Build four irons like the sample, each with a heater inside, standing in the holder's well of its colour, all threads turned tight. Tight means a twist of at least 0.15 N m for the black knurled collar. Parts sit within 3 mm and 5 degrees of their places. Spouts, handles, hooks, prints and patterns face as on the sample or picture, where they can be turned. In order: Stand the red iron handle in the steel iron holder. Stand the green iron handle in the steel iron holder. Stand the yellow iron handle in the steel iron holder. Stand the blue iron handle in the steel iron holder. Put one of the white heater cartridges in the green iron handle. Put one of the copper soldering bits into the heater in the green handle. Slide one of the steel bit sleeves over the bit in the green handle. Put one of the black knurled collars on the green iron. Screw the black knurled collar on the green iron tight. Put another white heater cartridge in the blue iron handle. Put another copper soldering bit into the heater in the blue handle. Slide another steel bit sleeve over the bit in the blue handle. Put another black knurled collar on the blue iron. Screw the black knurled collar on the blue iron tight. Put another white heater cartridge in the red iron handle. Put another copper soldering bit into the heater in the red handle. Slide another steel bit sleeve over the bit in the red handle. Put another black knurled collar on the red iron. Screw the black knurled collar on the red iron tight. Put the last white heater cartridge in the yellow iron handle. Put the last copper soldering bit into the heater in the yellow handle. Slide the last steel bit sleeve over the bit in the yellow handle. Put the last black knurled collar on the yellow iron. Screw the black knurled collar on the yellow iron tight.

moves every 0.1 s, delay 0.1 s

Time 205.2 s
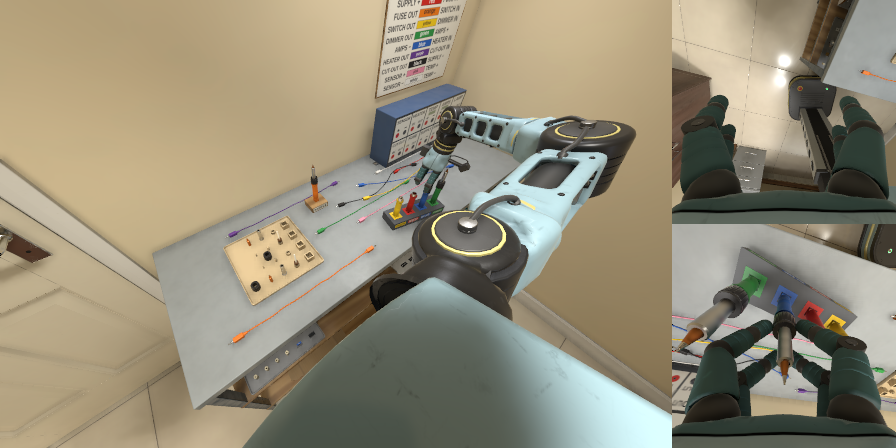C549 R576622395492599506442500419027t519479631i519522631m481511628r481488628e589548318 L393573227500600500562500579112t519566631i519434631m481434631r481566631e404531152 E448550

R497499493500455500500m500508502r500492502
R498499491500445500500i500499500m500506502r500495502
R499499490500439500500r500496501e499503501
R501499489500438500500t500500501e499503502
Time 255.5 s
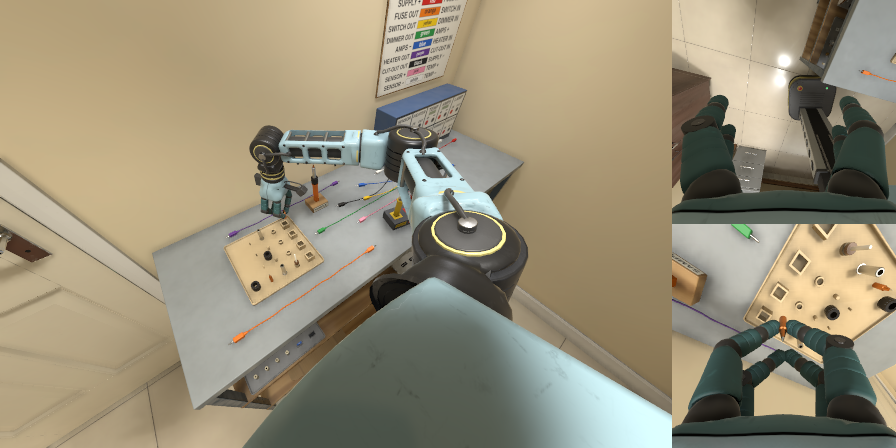C549 R464621365490599503471500404003t519489630i519509630m481507629r481495629e544561344 L394573227501600500562500579112t519566631i519434631m481434631r481566631e405531152 E448550

R563482514
R563483514
R563483514
R563485514
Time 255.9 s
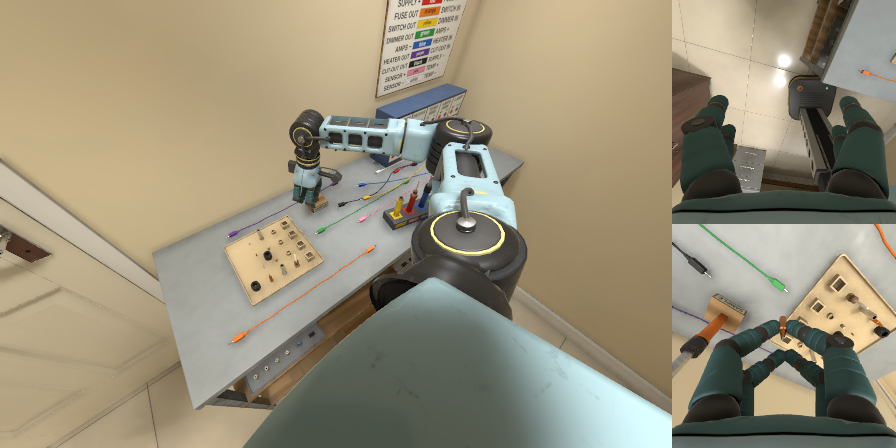C549 R487615370490599503471500404003t519489630i519509630m481507629r481495629e563556339 L394573227501600500562500579112t519566631i519434631m481434631r481566631e405531152 E448550

R563485514
R564485515
R564486514
R563487514
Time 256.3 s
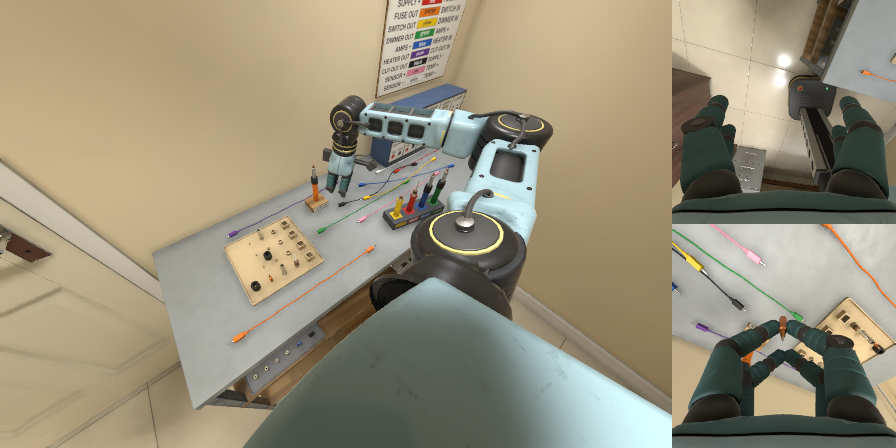C549 R509610376490599503471500404003t519489630i519509630m481507629r481495629e577550330 L394573227501600500562500579112t519566631i519434631m481434631r481566631e404531152 E448550

R563487514e527490475
R563488514e523494477
R563489513
R562490513
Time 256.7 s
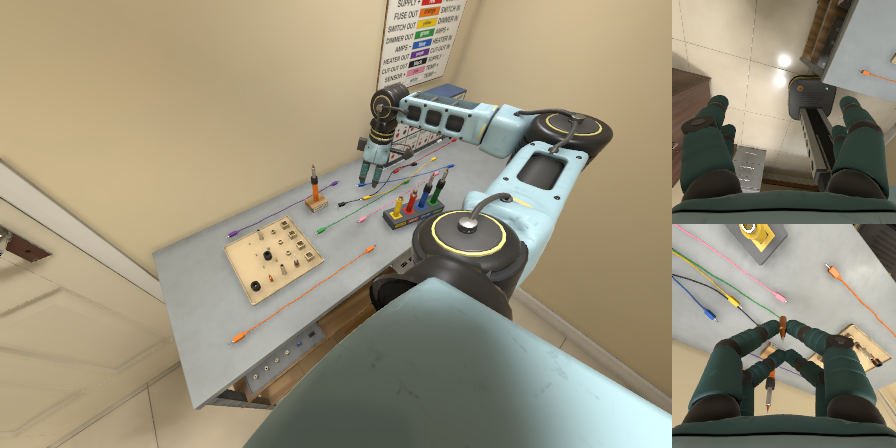C549 R532606381490599503471500404003t519489630i519509630m481507629r481495629e587547321 L393573227501600500562500579112t519566631i519434631m481434631r481566631e404531152 E448550

R559491512
R555492512
R548494510
R542496509
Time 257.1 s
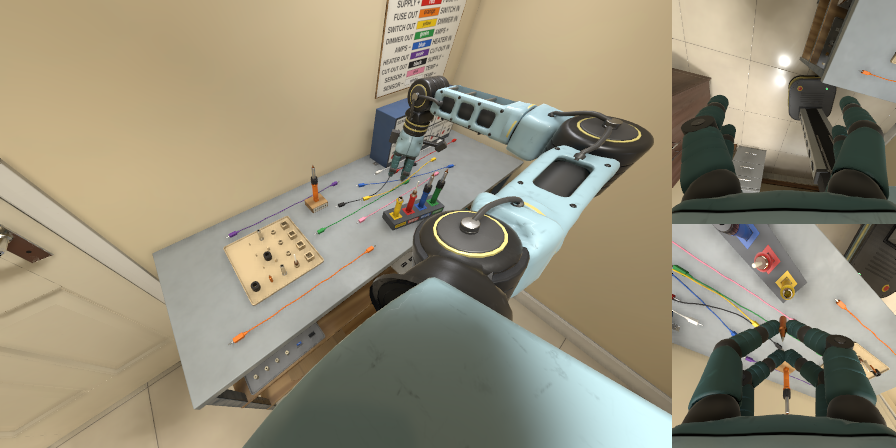C549 R552603386490599502471499404003t519489630i519509630m481507629r481495629e591546316 L393573227500600500562500579112t519566631i519434631m481434631r481566631e404531152 E448550

R533500507
R526502505
R516505502
R508505500
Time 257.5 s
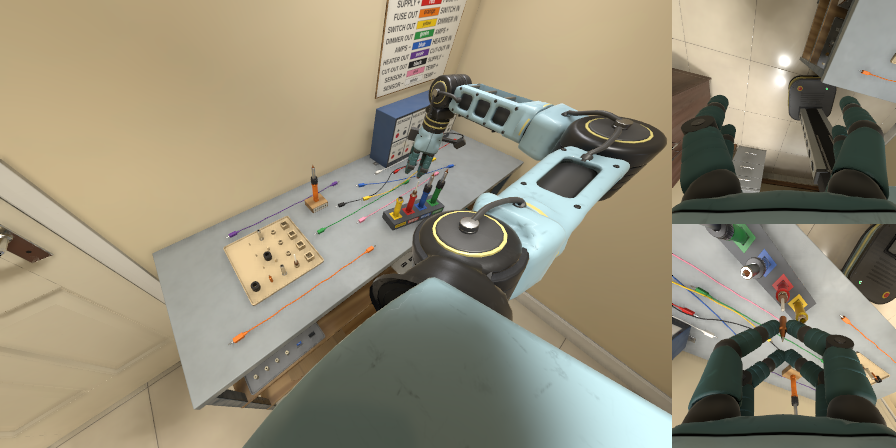C549 R562604388490600502471499404003t519489630i519509630m481507629r481495629e592545314 L393573227500600500562500579112t519566631i519434631m481434631r481566631e404531152 E448550

R502504499
hold
hold
hold
hold
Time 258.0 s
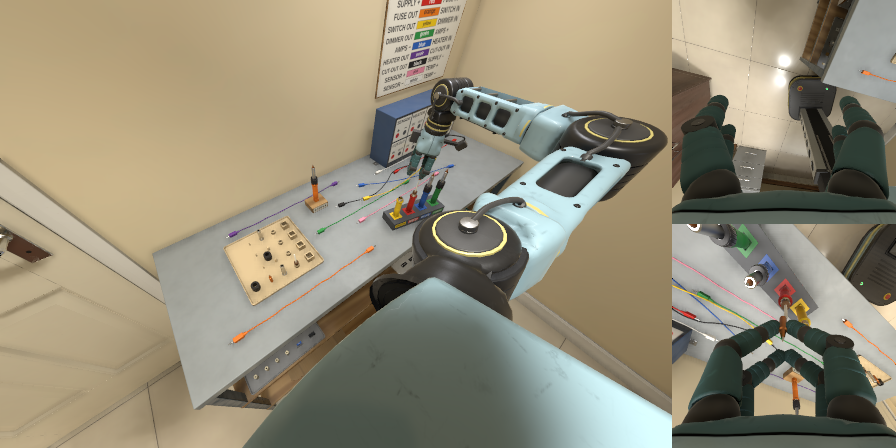C549 R563605388491600503471500404003t519489630i519509630m481507629r481495629e592545314 L393573227500600500562500579112t519566631i519434631m481434631r481566631e404531152 E448550

hold
R499499498
hold
hold
R500499498
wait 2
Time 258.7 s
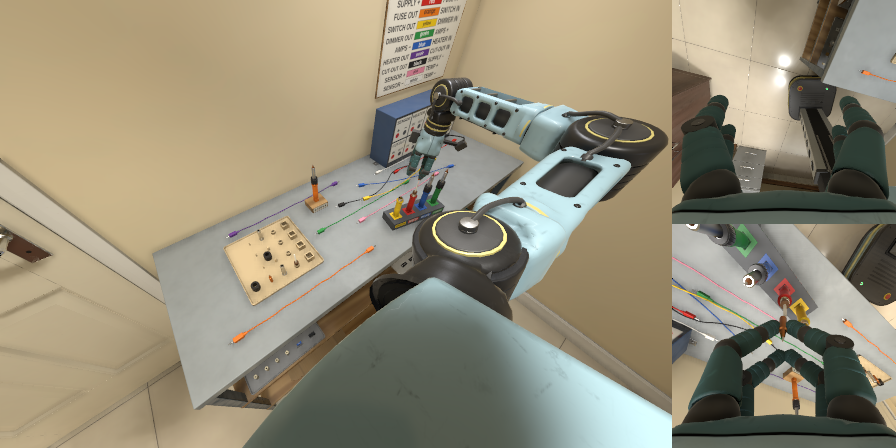C549 R563605388491600503471500404003t519489630i519509630m481507629r481495629e592545314 L393573227500600500562500579112t519566631i519434631m481434631r481566631e404531152 E448550

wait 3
R500500498
R500501497501500501500
R500501497501500502500
R500502498
R500502498
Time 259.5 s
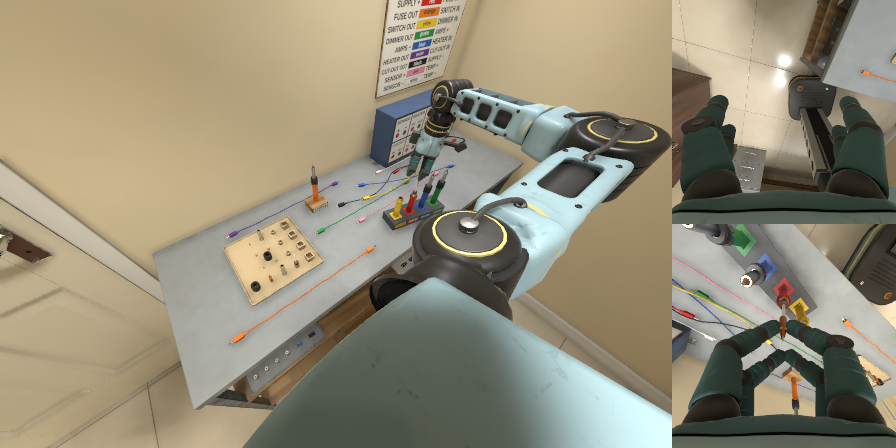C549 R563606388489599503471500404003t519489630i519509630m481507629r481495629e592545313 L393573227500600500562500579112t519566631i519434631m481434631r481566631e404531152 E448550

R500503498
Re500504501
R501501499
hold
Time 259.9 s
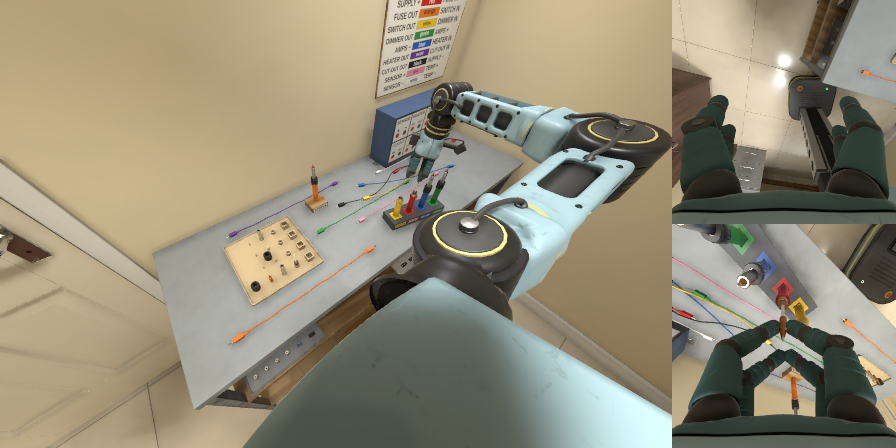C549 R562607388489599503471500404003t519489630i519509630m481507629r481495629e592546313 L393573227500600500562500579112t519566631i519434631m481434631r481566631e404531152 E448550

Ri500490496
hold
hold
R500503498
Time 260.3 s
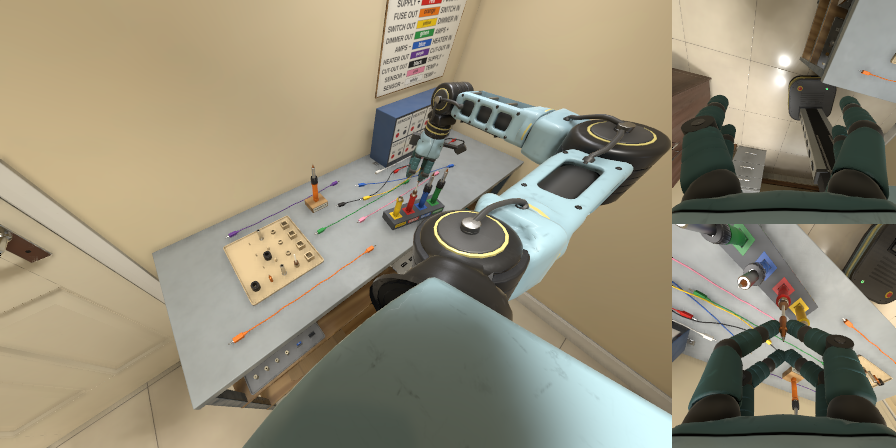C549 R563607388489599503471500404003t519490630i519509631m481507629r481495629e592546313 L393573227500600500562500579112t519566631i519434631m481434631r481566631e404531152 E448550

R500508498t500506498i500492497m500494498r500506498
R500512499t500502499i500497499m500498499r500502499
R500512499t500499500i500501500m500501500r500499500
Rt500497500i500503500m500503500r500497500
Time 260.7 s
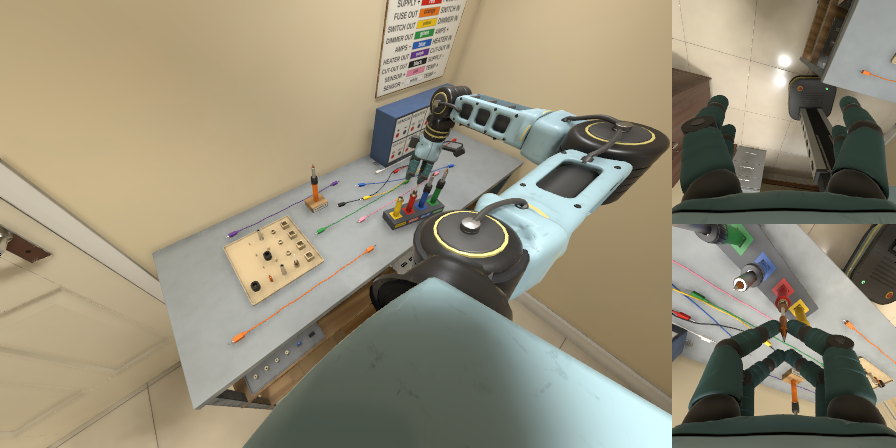C549 R563610388489599503471500404005t519489630i519510631m481507629r481494629e592546314 L393573227500600500562500579112t519566631i519434631m481434631r481566631e404531152 E448550

Rt500496500i500503500m500504500r500497500
hold
Ri500503499m500503500r500495500
Ri500503500m500504501r500494501
